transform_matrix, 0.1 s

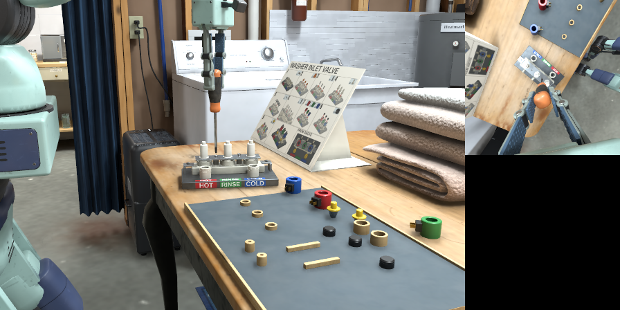R 446 311 1008, 0 0 -100, -71 -71 0, 32. Camera 160 -765 1112, 28 93 -25, 96 -29 0
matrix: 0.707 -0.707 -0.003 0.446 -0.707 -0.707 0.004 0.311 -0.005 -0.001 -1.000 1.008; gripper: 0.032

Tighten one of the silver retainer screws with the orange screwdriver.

matrix: 0.963 -0.269 -0.005 0.445 -0.269 -0.963 0.003 0.310 -0.006 -0.002 -1.000 1.008; gripper: 0.000
